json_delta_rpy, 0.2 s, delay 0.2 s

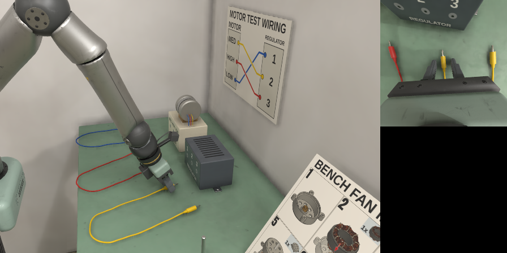R -6 -515 18, 11 -40 -91, -96 -27 0, 36. Camera -796 -330 606, 86 -28 -43, -30 -95 2

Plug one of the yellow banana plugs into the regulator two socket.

{"arm": {"position": {"x": 0.1, "y": 0.1, "z": 0.0}, "rotation": {"roll": -0.4, "pitch": 0.2, "yaw": 0.0}, "grip": 0.00}}
